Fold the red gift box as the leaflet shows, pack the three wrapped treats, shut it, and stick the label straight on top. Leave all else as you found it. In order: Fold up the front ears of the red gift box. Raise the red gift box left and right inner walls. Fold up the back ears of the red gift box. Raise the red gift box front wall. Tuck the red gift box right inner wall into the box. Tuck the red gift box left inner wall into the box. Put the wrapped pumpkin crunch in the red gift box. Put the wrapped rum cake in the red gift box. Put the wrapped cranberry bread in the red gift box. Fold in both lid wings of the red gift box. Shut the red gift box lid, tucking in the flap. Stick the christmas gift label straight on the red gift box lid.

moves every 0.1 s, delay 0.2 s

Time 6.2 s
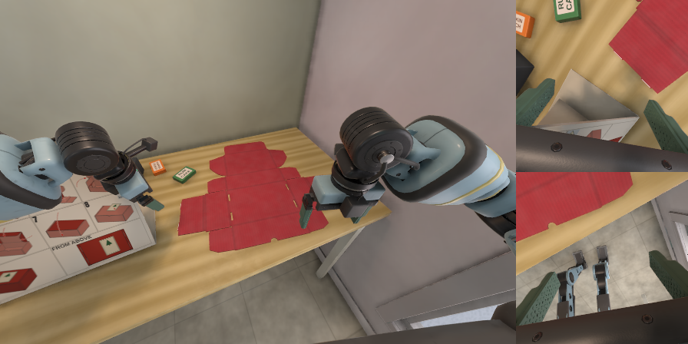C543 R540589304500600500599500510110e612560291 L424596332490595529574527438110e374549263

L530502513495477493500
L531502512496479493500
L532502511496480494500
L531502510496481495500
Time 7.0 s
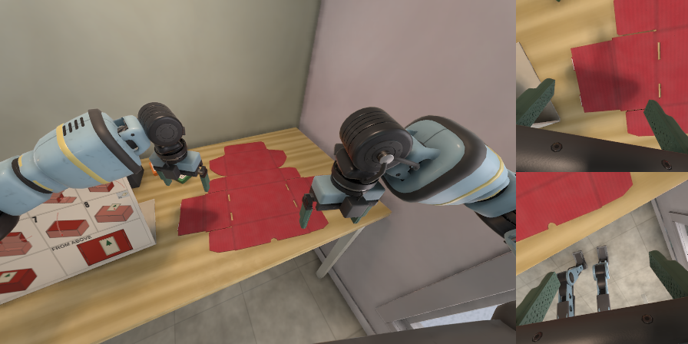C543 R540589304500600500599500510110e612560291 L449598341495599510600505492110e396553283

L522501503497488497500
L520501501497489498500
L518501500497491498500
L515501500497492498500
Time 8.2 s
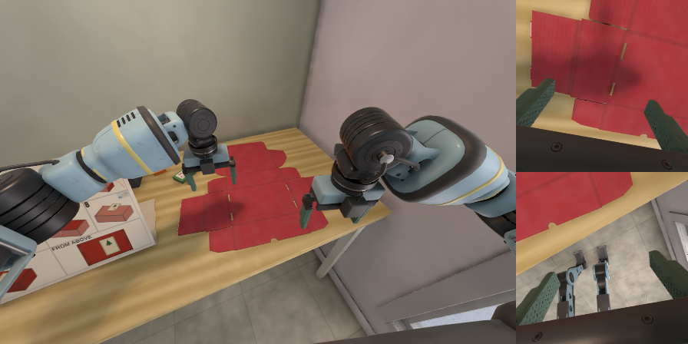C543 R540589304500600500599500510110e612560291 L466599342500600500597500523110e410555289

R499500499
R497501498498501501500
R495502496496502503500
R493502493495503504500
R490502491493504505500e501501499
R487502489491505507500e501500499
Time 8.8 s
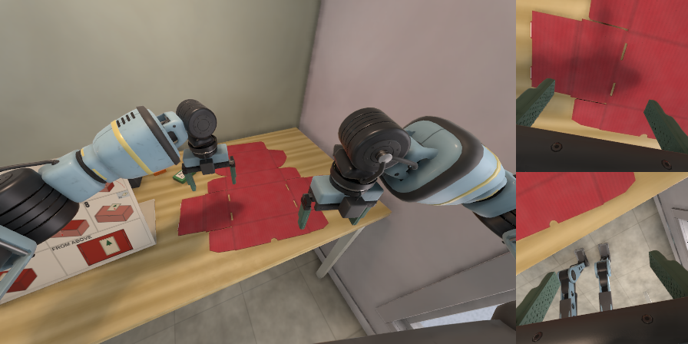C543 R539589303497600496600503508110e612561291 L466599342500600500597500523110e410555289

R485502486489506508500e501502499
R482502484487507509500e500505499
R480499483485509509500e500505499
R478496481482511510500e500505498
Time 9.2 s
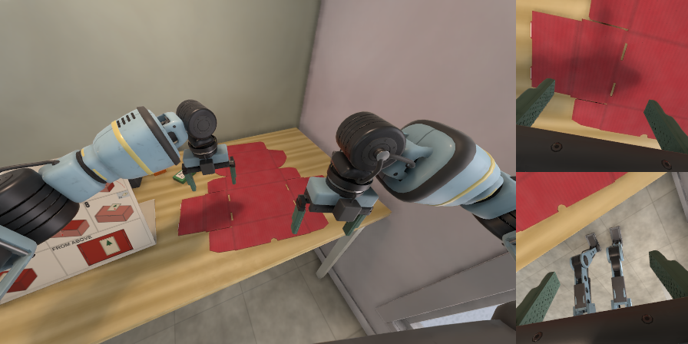C543 R533590298486597483599514499110e612562291 L466599342500600500597500523110e410555289

R475493480480512511500e500506498
R474489481478514511500e500507498
R473485482475515511500e500508498
R472480484472517510500e500508497
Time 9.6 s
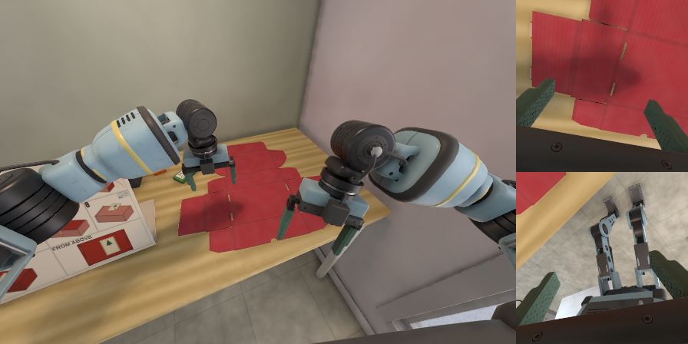C543 R522588290467586462594526477110e611565290 L466599342500600500597500523110e410555289

R471476487470518509500e500508497
R471471493467519509500e500509497
R472468500464521508500e502510496
R473465508461522507500e501510496
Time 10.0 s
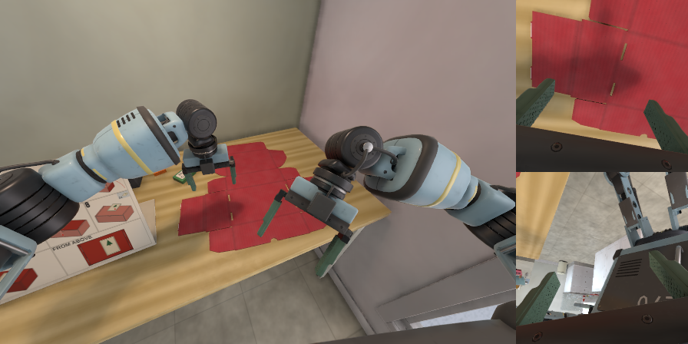C543 R510580284444559442580521444110e611568289 L466599342500600500597500523110e410555289

R475463516459522506500e500510496
R478464526456521505500e500511496
R481466537453521504500e500511495
R485472547451521504500e500511495
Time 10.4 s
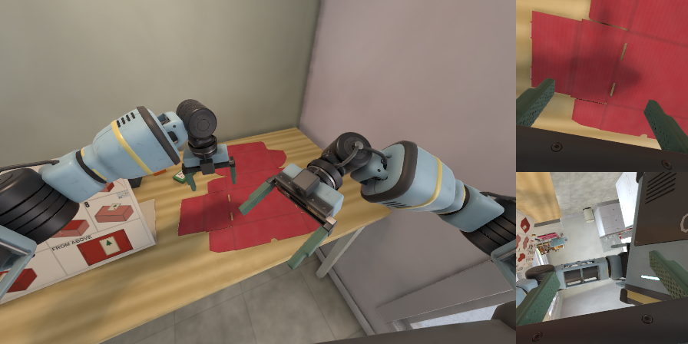C543 R499564289420517443556486418110e611572288 L466599342500600500597500523110e410555289

R489479556449521503500e501511494
R494489564446520502500e500511495
R496499569447519502500e499507498
R494511572451519499500e496499503
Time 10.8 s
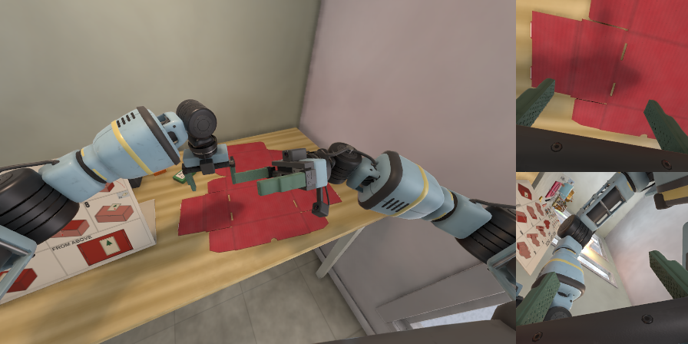C543 R493554310406480473533431436110e611576286 L466599342500600500597500523110e410555289

R491520572456519496500e493489510
R492528570460519493500e491481514
R496538568461520490500e491478515
R504538565461522491500e491477514
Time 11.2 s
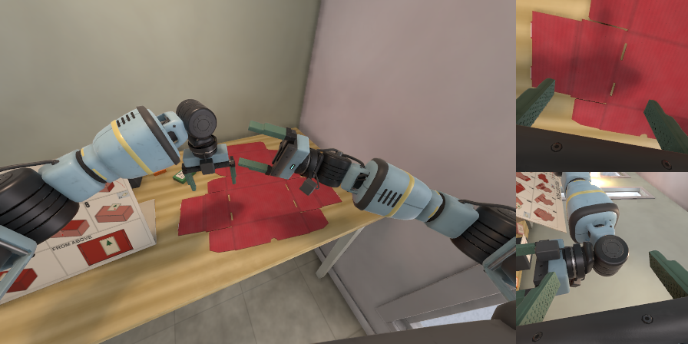C543 R491560341404478517520403490110e608572290 L466599342500600500597500523110e410555289

R512534560460523494500
R517527552460523497500
R519523543460524500500e492487508
R520521533461524502500
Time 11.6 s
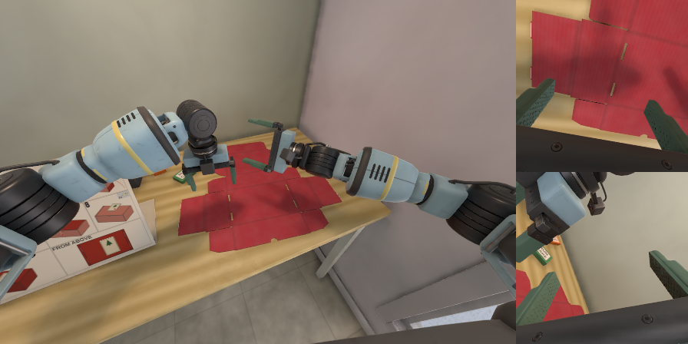C543 R495575367415508552516410541110e604564295 L466599342500600500597500523110e410555289

R521522525462523503500
R521523516463522503500
R521523508464522502500e492488506
R520521501466522501500e492487506
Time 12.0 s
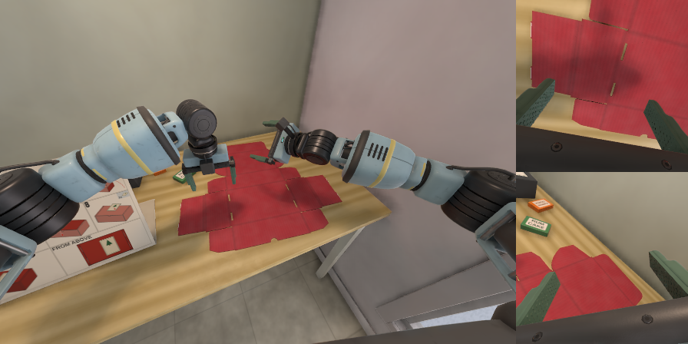C543 R504585380435539565541446574110e601560298 L466599342500600500597500523110e410555289

R518519494467521501500e492488506
R518518490469519499500e492491505
R521516489473518497500e493491504
R523514489477516495500
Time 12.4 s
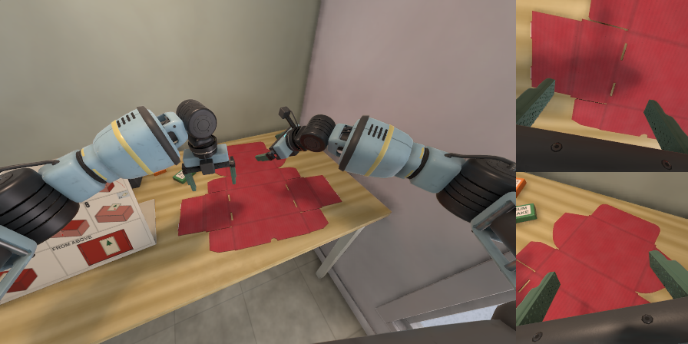C543 R512593379453569556567486573110e598555300 L466599342500600500597500523110e410555289

R525513488479515493500
R526511488481514492500
R525508488483513492500
R523507487484512493500
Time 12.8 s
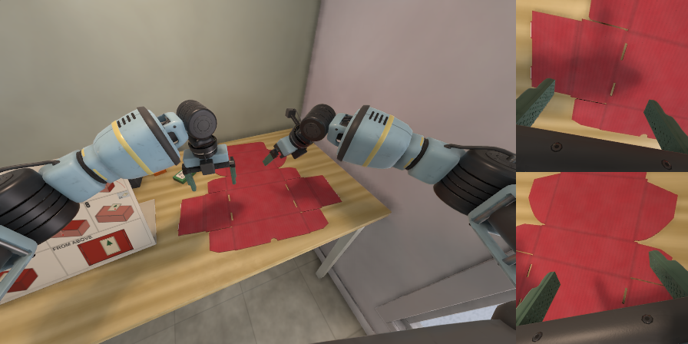C543 R523599374471588539582502557110e596552301 L466600342500600500597500523110e410555289

R521504486486511493500e497497502
R518502486487510493500e496499502
R516500487488509494500e496499502
R514499488489507495500
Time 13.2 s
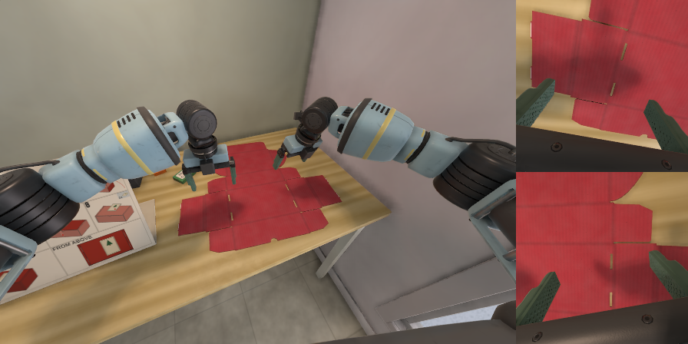C543 R532601368486597522592504540110e594551302 L466599342500600500597500523110e410555289

R513499489491506495500
R511498490492506495500
R509498491493505496500
R507498493495504497500
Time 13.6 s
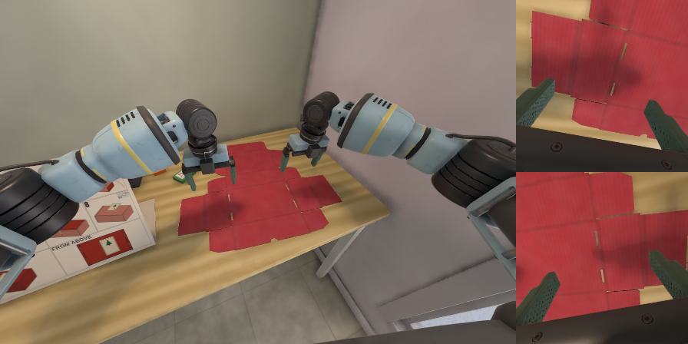C543 R538600363495600508596502529110e593549302 L466599342500600500597500523110e410555289

R506499495496503498500
R504499497497502498500
hold
R500500499
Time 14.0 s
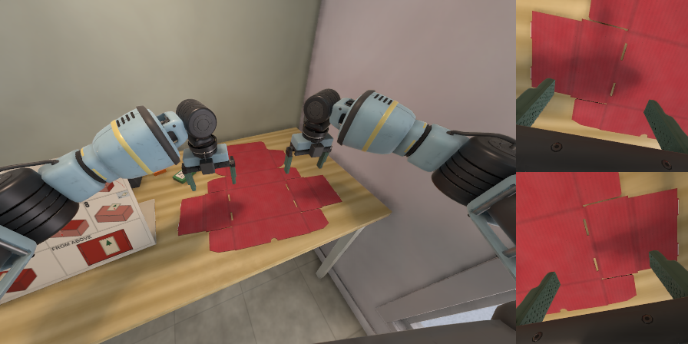C543 R541599360500600501597500523110e593549302 L466599342500600500597500523110e410555289

hold
hold
hold
R500514500500500500460 L500515500499500500460
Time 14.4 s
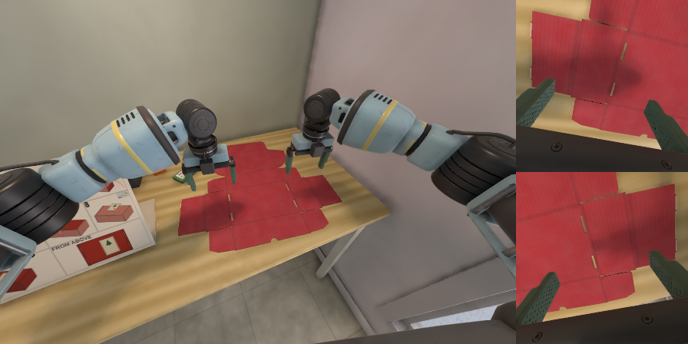C543 R541599360500600500597500523110e593549302 L466599342500600500597500523110e410555289

R500529500500500501460 L500529500499500500460
R499537500499500501460 L499536500500500501460
R499532501500500500460 L499532501501499500460e500512498
R499520500 L499521500500499500468
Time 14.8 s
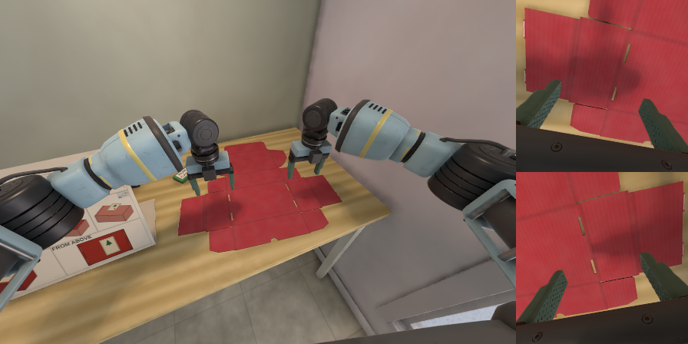C543 R541609360500600500597501523076e593554302 L466609342500600500597500523082e411560289

L500507499500500500500
L501500499
hold
hold
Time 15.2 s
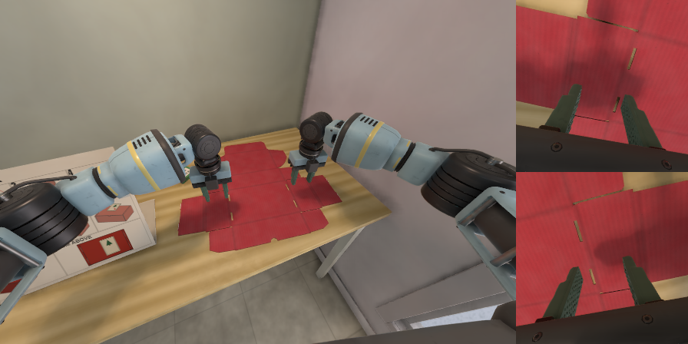C543 R541614360500600500597500523050e592556302 L466614342500600500597500523050e411562288

R500500500
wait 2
R505514499 L499514499
R509527498500499500500 L497528499500499500500
R508532498 L497533499
R504527500 L499526500
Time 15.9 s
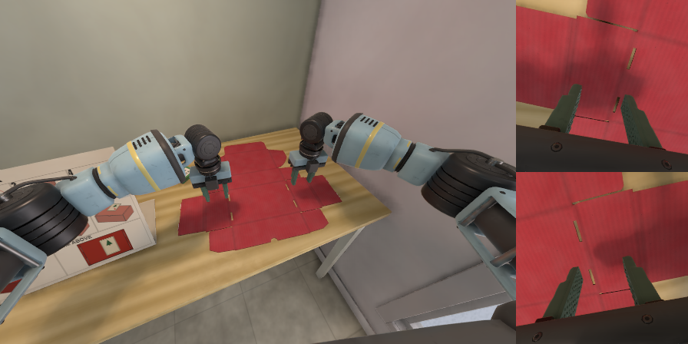C543 R543618360500600500597500523050e594559301 L465618342500600500597500523050e410565288

R501521499 L500520499
R500514500 L500514499
R500507500 L500507500
hold
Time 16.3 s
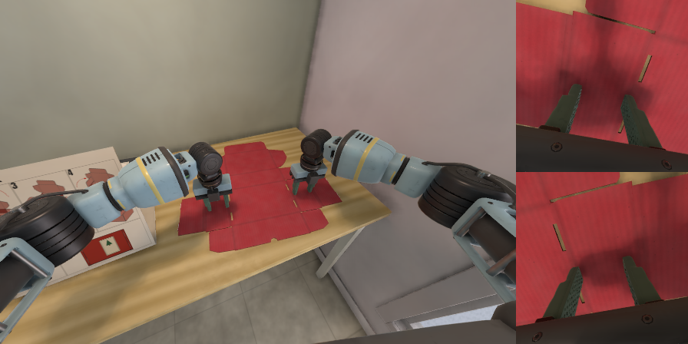C543 R544629359500600500597500524050e593563300 L465629341500600500597500524050e411569286

hold
R500503500
R500505500
hold
hold
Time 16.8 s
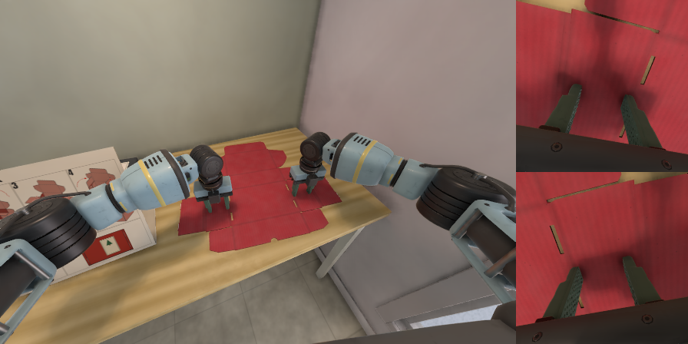C543 R544630359500600500597500524050e593564301 L465629341499600500597501524050e411570287

R500505500499500501500 L500503500
R501504500 L501504501
R507505503 L507504503
R513505506 L514504506
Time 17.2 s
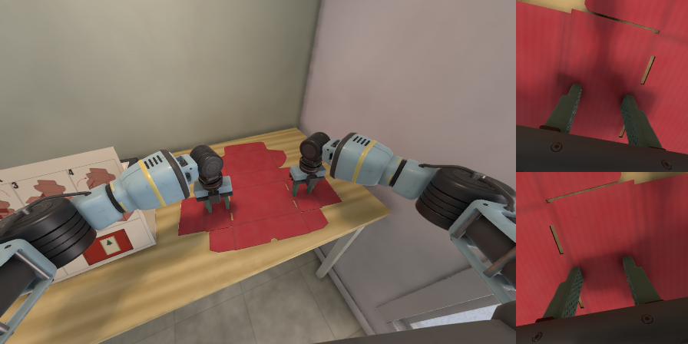C543 R544630359500600500597500524050e593564301 L465629342499600500597501524050e411570287

R518505508 L519504508
R520505509 L519504508
R521505509 L518504508
R521505509e506497498 L518504508
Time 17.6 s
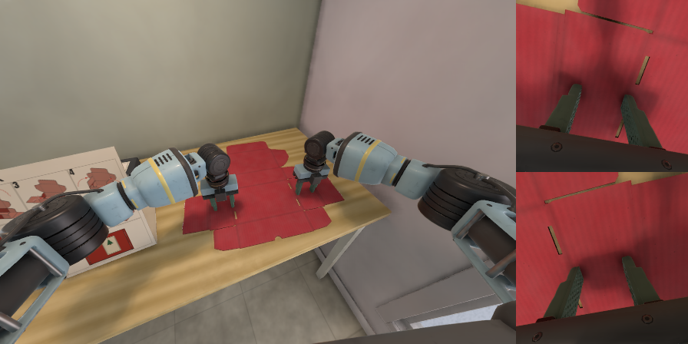C543 R549629362500600500597500524049e594564300 L471629344499600500597501524050e418570289

R521506509 L518505508
R519506508 L517504507
R513506505 L512505505
R508506503
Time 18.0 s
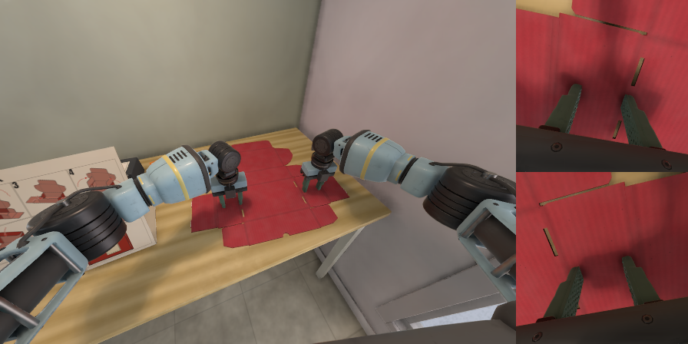C543 R556629365500600499597501524049e596563300 L478629347499600500597501524050e426569291

hold
hold
R504500501 L501499501e498496501
R504493501 L501492501
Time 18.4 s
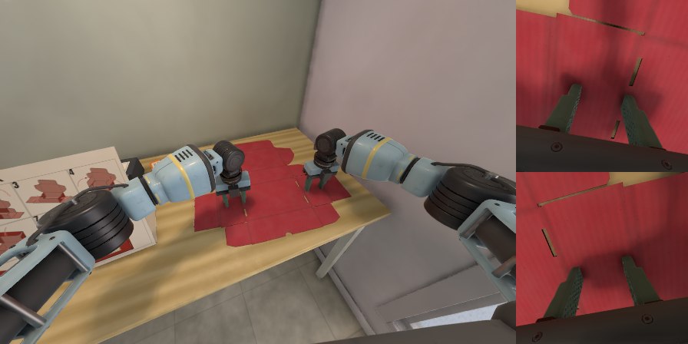C543 R557629365500600500597501524049e596563300 L479629348499600500597501524050e428569291

R502483501 L500482501
R501475497 L500475497
R507479483500500501500 L500480481500500498500
R515487468500500503500 L501488464500500497500
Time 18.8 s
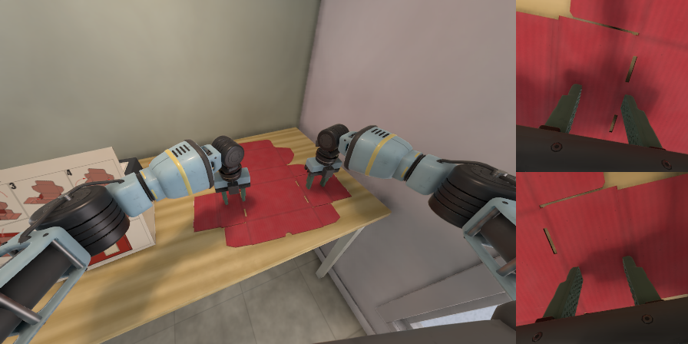C543 R558623365500600499597501524050e598560299 L479623347500600500597500524050e426565291

R520492460499500503500 L501492456501500497500e466505490
R520492459499500503500e541494473 L502493455501500497500e470504490
R519492460499500504500e538493471 L501493455500500496500e474504489
R518493462498500504500e533493472 L501493458500500497500
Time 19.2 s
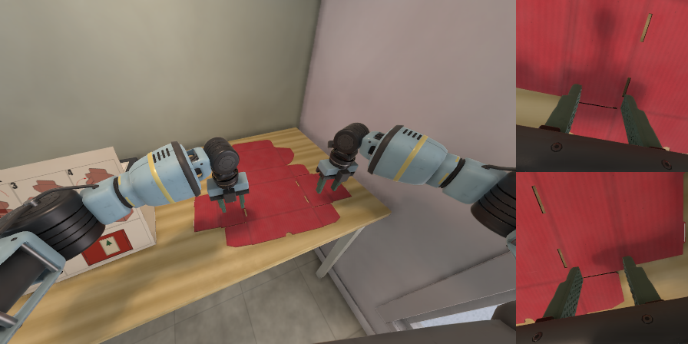C543 R565619350496600499597504524050e615558289 L480618330504600502597496524050e412567288

R512496476e520498481 L501496473500500498500
R504500491e506500494
L500500500
hold
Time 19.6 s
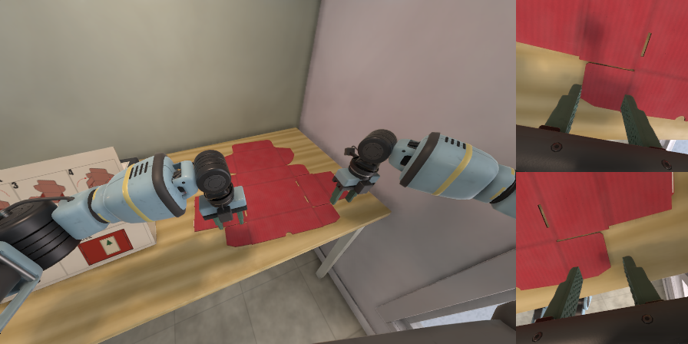C543 R570617339492600498597508524050e624557281 L480617319507600502597492524050e406569285

R500500500
hold
R497500499 L498500498
R492500498500499500500 L494500494500499500500
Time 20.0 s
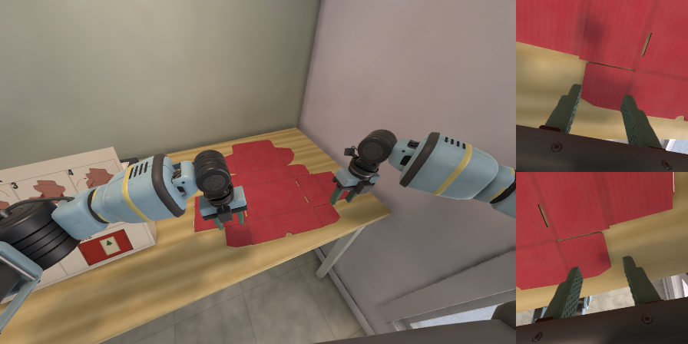C543 R570617339492600498597508524050e624556281 L480617319507600502597492524050e406568285

R490506497500498500500 L494506494
R493515497 L498516497500499500500
R497523499 L501523499
R498525500 L502525500
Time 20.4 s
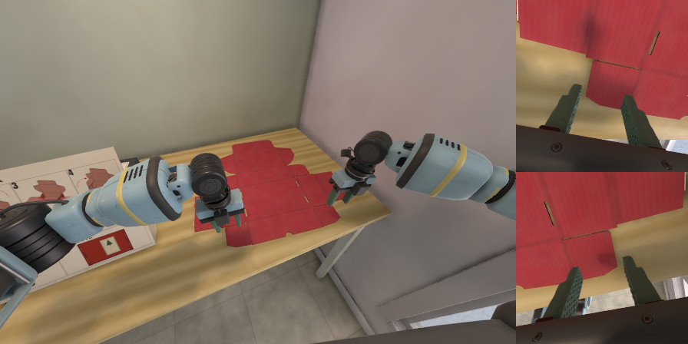C543 R567620338492600497596508526050e623558282 L478620317507600502596492525050e405570284

R498522500 L502522501
R499517500 L501517500
R499511500 L501511500
R499505499
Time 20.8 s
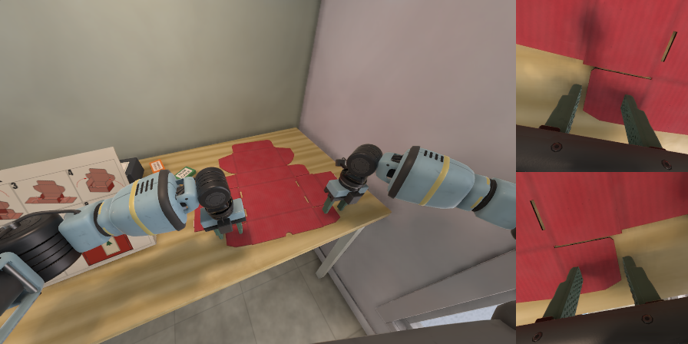C543 R567629338492600497596508526050e622562283 L479629317507600502596493525050e406575282

hold
hold
R497502499 L503503501
R494502498 L506502502
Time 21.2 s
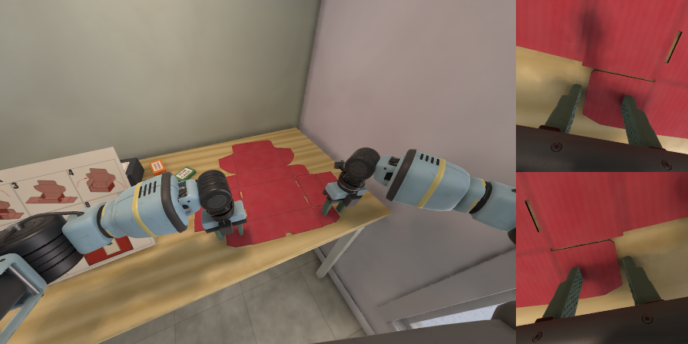C543 R566630338492600498596508526050e621562283 L479630317507600502597493525050e406575282

R492502498 L508502502
R493502498 L509502502500500499500
R495501499501500498500 L507501502499500501500
R496500499501500496500 L506499501499500504500
